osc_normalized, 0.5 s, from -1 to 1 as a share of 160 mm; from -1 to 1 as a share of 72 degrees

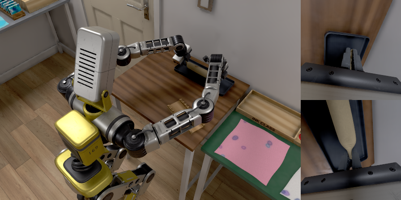R 674 -216 45, 42 1 -91, 91 2 42, 7. L 668 9 45, 42 1 -91, 91 2 42, 5. Base. Camera -275 -635 1004, 47 47 -75, 68 -73 -3

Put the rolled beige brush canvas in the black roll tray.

[-0.023, 0.000, -0.092, 0.000, 0.000, 0.000, 0.88, -0.022, -0.001, -0.092, 0.000, 0.000, 0.000, 0.91, 0.000, 0.000, 0.000]
